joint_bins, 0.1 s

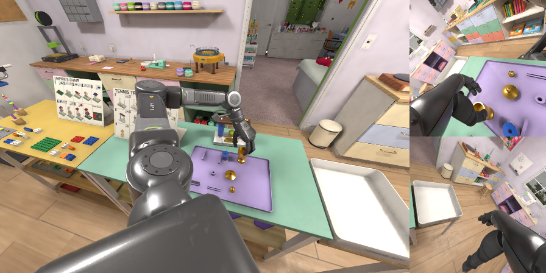R joints 97 50 -62 113 -106 100 -124, 457 -209 381, 0 0 -100, 100 0 0, 96, tips 15 -12 123, 21 106 124, 4 106 125, -13 107 122, -28 104 102. L joints 78 88 -89 98 124 -65 -75, 356 411 130, 0 0 -100, -28 96 0, 42, tips 15 -18 124, 24 -75 126, 6 -75 125, -10 -40 66, -21 -39 60. Torso joints 334. Base. Head 66 42. Camera 33 77 612, 29 67 -68, 91 -41 -1

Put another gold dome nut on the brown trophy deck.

128 128 128 128 128 128 128 255 128 128 128 128 128 128 128 128 128 128 128 128 128 128 128 124 126 126 138 125 127 117 112 128 128 128 128 128 128 128 128 128 128 128 128 128 128 128 128 128 128 128 128 128
